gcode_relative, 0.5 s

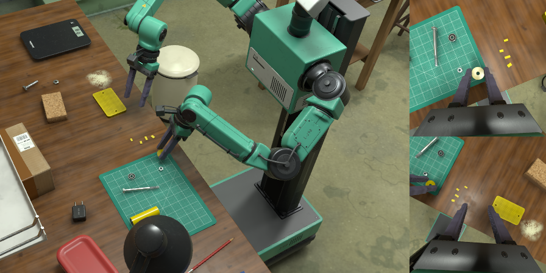R 506 -173 102, 36 15 -92, 38 -92 0, 49. L 503 2 33, 40 -14 -91, -32 -95 0, 29. Camera 991 853 1236, -40 -53 -75, -85 52 9

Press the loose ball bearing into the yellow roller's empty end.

T1 G91 G1 X0.1 Y0.4 Z0.0
T2 G91 G1 X-0.1 Y-0.7 Z-12.7 A0.1 B0.0 C0.2 S41.5
